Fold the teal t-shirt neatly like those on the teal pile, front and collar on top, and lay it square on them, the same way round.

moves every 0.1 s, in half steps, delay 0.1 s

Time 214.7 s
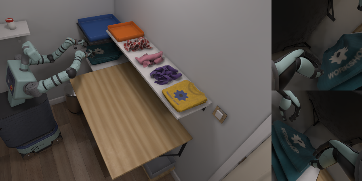C546 R410799664531586540553450568014t513526605i518552606m503553605e383766555 L387798706543585532432553449014t513474605i518448606m504447605e295818668

hold
hold
R492500499i500501500 L494500497502498498500i500499500m500499500
R490506501t500494500i500506500m500506500 L493504495503496496500t500506500i500493500m500494500
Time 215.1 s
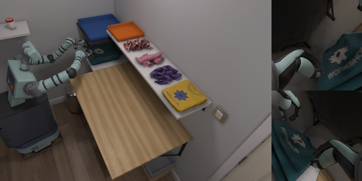C546 R410799664531586540553450568014t513526605i518552606m503553605e383766555 L387798707543585532433553449014t513474605i518448606m504447605e295818668

R488510502502498498500t500489500i500512500m500512500 L492510497503494496500t500512500i500488500m500488500
R488512502t500484500i500516500m500516500 L492510497505494497500t500516500i500484500m500484500
R487512504502498498500t500487500i500513500m500513500 L492512497505494495500t500513500i500488500m500487500
R487512504 L492512499505492495500
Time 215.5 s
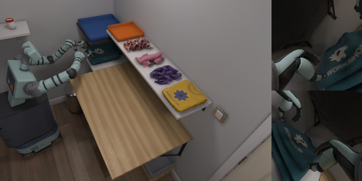C546 R408802665531586541552449568039t513514605i518566606m503566605e383768556 L386801706544582536436557448040t513486605i518434606m504434605e294822667

R489514506502498498500 L492514501505492495500
R491514507 L494514501505492495500
R493514509502500498500 L496514501505492495500
R493514509502500498500 L495516503507492493500
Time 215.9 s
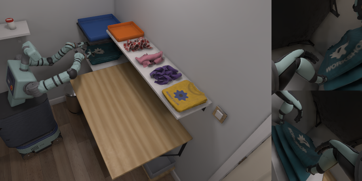C546 R406806667531585543551447568050t513508605i518570606m503571605e383770557 L384804707545579542442561446050t513492605i518430606m504429605e292827666

R495514509502498498500 L497514506507492493500
R498512512502498498500 L499514506507494495500
R500510512502498498500 L501512506507494495500
R500510512 L501512508505494495500
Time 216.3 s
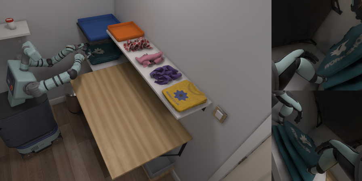C546 R406810670532584544549445568050t513508605i518570606m503571605e382774561 L384809709546574549449567446050t513492605i518430606m504429605e290831665

R503508510502500498500 L501510508505494497500
R501506508 L501508506505496497500
R499502504 L502502502
hold
